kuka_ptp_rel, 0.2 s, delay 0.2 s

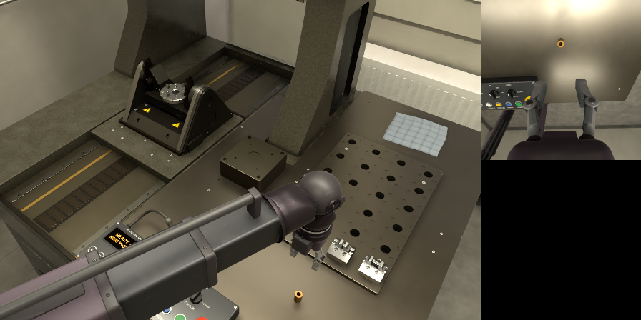R joints -23 113 94 1 -90 -22, 680 273 1047, 0 1 -100, 71 -71 -1, 38. Torso joints 742. Camera 488 -152 1737, 10 72 -69, 99 -14 0

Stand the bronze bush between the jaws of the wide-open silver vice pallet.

PTP_REL {A1 0.05, A2 0.4, A3 0.4, A4 0.03, A5 -0.01, A6 -0.05}
SET_torso({t1 -19.8})
